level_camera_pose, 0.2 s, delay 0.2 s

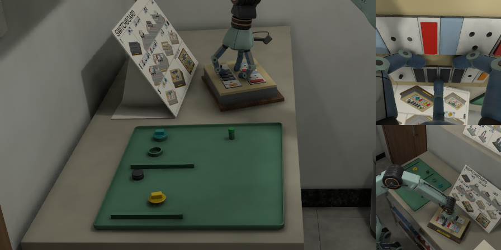R 71 716 1748, -20 98 -2, -31 -9 -95, 47, tips 0 -31 131, 27 17 130, -28 16 133. Base. Camera 770, -4 45 89, 100 9 0
R518679687480598498469491405047t500500500i500500500m500500500 B500500500

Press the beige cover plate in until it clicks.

R517674687479598496469489406063t500490511i512501514m494502507
